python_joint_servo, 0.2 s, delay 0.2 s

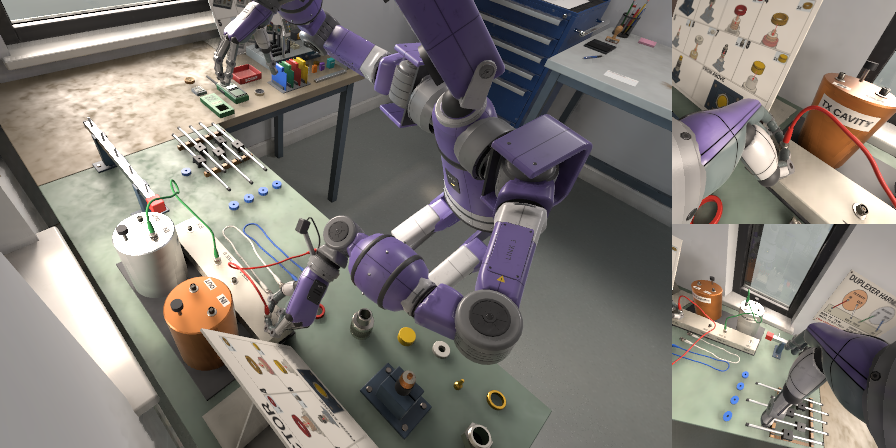R joints 128 72 -48 111 -87 95 -146, 472 -292 314, -2 14 -99, 99 14 0, 96, tips 15 -12 123, 21 106 124, 4 106 125, -13 107 122. L joints 107 42 -90 117 18 -94 158, 604 148 48, 64 -28 -71, -40 -92 0, 3, tips 18 -34 107, 19 -58 108, 7 -45 63, -10 -43 56. Torso joints 281. Base. Camera 713 503 720, -38 -57 -73, -88 45 11
right.servo_j([2.230, 1.260, -0.841, 1.936, -1.518, 1.667, -2.547])
right.gripper.move(0.096)
right.move_thumb(0.015, -0.012, 0.123)
right.move_index(0.021, 0.106, 0.124)
right.move_middle(0.004, 0.106, 0.125)
right.move_ring(-0.013, 0.107, 0.122)
left.servo_j([1.874, 0.741, -1.576, 2.045, 0.311, -1.647, 2.756])
left.gripper.move(0.003)
left.move_thumb(0.018, -0.034, 0.107)
left.move_index(0.019, -0.058, 0.108)
left.move_middle(0.007, -0.045, 0.063)
left.move_ring(-0.010, -0.043, 0.056)
torso.move(0.281)
base.move(0.000, 0.000, 0.000)

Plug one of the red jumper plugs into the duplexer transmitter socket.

right.servo_j([2.233, 1.258, -0.840, 1.933, -1.518, 1.669, -2.547])
left.servo_j([1.879, 0.739, -1.563, 2.049, 0.352, -1.673, 2.719])
left.gripper.move(0.000)
left.move_thumb(0.019, -0.046, 0.100)
left.move_index(0.021, -0.046, 0.100)
left.move_ring(-0.010, -0.042, 0.056)
torso.move(0.280)
